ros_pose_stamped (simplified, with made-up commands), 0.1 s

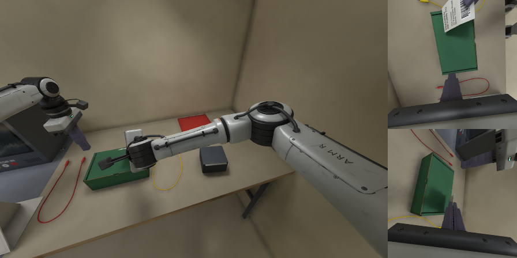R 565 177 177, 70 43 -57, 62 4 78, 0. L 616 368 166, 0 0 -100, -100 -9 0, 0. Base. Camera 154 -16 571, 77 -14 -62, -18 -98 0
right_pose: {position: {x: 0.5654, y: 0.1767, z: 0.1773}, orientation: {x: 0.542, y: 0.702, z: 0.433, w: 0.162}}
right_gripper: {position: 0.0004}
left_pose: {position: {x: 0.6164, y: 0.3679, z: 0.1664}, orientation: {x: 0.738, y: -0.675, z: 0.000, w: 0.000}}
left_gripper: {position: 0.0000}
base: {forward: 0.0000, left: 0.0000, turn_left: 0.000}

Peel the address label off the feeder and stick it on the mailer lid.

right_pose: {position: {x: 0.5760, y: 0.2214, z: 0.1781}, orientation: {x: 0.536, y: 0.707, z: 0.434, w: 0.158}}
right_gripper: {position: 0.0025}
left_pose: {position: {x: 0.6164, y: 0.3678, z: 0.1676}, orientation: {x: 0.738, y: -0.675, z: 0.000, w: 0.001}}
base: {forward: 0.0001, left: 0.0000, turn_left: 0.000}
